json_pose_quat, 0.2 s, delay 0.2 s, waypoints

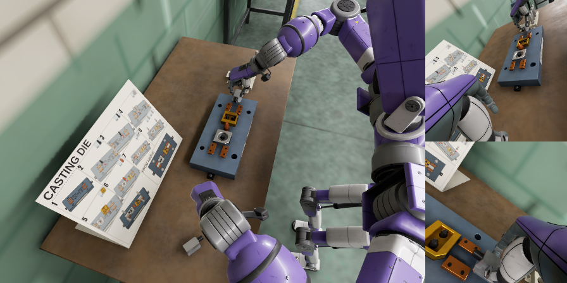R 549 -216 87, 0 0 -100, 100 0 0, 8, tips 18 30 124, 18 61 126, 6 45 62, -10 43 56. L 492 281 153, 0 0 -100, -65 76 0, 21, tips 15 -22 124, 15 -72 125, 6 -44 74, -10 -40 66. Base. Camera 409 494 792, 19 -54 -82, -95 -31 -2
{"right": {"position": [0.549, -0.216, 0.087], "rotation": [0.002, -0.708, -0.707, 0.002], "gripper": 0.008, "thumb": [0.018, 0.030, 0.124], "index": [0.018, 0.061, 0.126], "middle": [0.006, 0.045, 0.062], "ring": [-0.010, 0.043, 0.056]}, "left": {"position": [0.492, 0.281, 0.153], "rotation": [0.002, -0.345, 0.939, 0.001], "gripper": 0.021, "thumb": [0.015, -0.022, 0.124], "index": [0.015, -0.072, 0.125], "middle": [0.006, -0.044, 0.074], "ring": [-0.010, -0.040, 0.066]}, "base": [0.000, 0.000, 0.000]}

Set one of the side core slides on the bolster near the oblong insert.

{"right": {"position": [0.549, -0.217, 0.079], "rotation": [0.002, -0.706, -0.708, 0.002], "gripper": 0.000, "thumb": [0.020, 0.052, 0.117], "index": [0.020, 0.039, 0.117], "middle": [0.006, 0.044, 0.063], "ring": [-0.010, 0.042, 0.056]}, "left": {"position": [0.491, 0.281, 0.153], "rotation": [0.002, -0.337, 0.941, 0.001], "thumb": [0.015, -0.021, 0.124], "index": [0.015, -0.072, 0.126], "middle": [0.007, -0.044, 0.074], "ring": [-0.010, -0.040, 0.067]}}
